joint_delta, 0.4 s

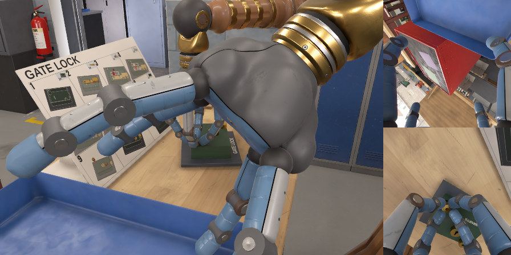R joints 19 22 -61 80 19 -91 138, 591 -5 915, -1 1 -100, -12 -99 -1, 16, tips 0 -17 176, 17 0 177, 1 19 177, -19 1 177. L joints 14 -14 10 121 0 -57 15, 586 482 1090, 69 32 -64, -49 -45 -75, 195, tips 0 110 179, 110 0 179, 0 -110 179, -110 0 179. Torso joints 659. Base. Camera 517 700 1274, 10 -90 -42, -99 -10 -2

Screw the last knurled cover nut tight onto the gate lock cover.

R501503498504503494484504t500497500i502500500m500502500r498501500 Lt500500500m500500500 B500500500
